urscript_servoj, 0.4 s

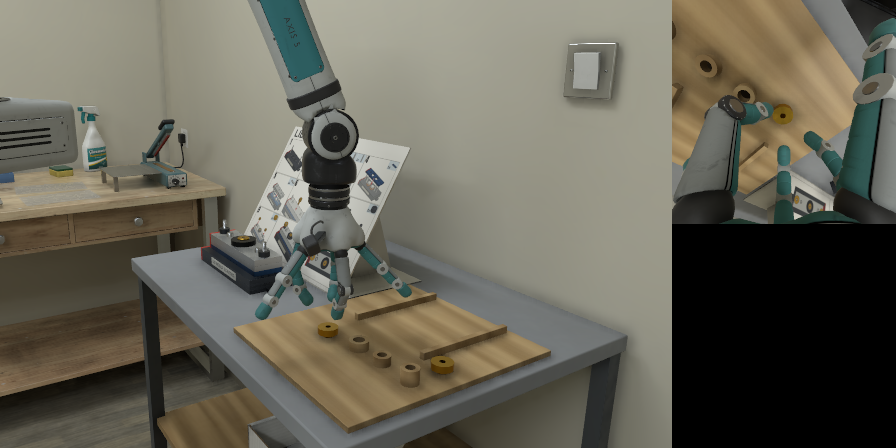R joints 48 48 109 1 23 -102, 384 -354 65, 0 1 -100, 60 80 1, 53, tips 0 -34 147, 113 -36 129, 20 28 147, -20 27 147, -113 -37 129. Torso joints 841. Base. Camera -348 -787 413, 84 48 -26, 50 -87 1
servoj([0.8324, 0.8387, 1.9096, 0.0183, 0.3962, -1.7794])
rq_move(170)
set_thumb([0.000, -0.034, 0.147])
set_index([0.113, -0.036, 0.129])
set_middle([0.020, 0.028, 0.147])
set_ring([-0.020, 0.027, 0.147])
set_little([-0.113, -0.037, 0.129])
set_torso([0.841])
set_base([0.000, 0.000, 0.0000])

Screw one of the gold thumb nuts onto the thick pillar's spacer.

servoj([0.8347, 0.8599, 1.8996, 0.0041, 0.3805, -1.7688])
rq_move(169)
set_index([0.112, -0.037, 0.130])
set_middle([0.021, 0.028, 0.147])
set_ring([-0.020, 0.028, 0.147])
set_little([-0.113, -0.037, 0.130])
